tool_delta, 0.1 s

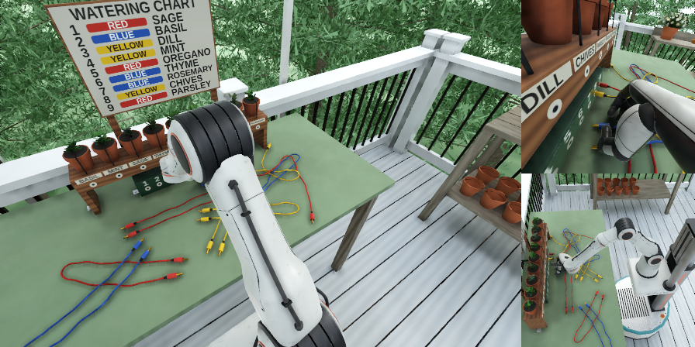R -196 715 715, -21 90 38, 88 0 48, 10, tips 24 44 154, 25 89 157, 9 62 105, -14 57 94, -31 55 85. Base. Head -33 44. Camera 721, 0 69 72, 100 0 0

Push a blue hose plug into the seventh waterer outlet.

R498511502497500506501t500500500i500500500m500500500r500500500l501500499 B500500500
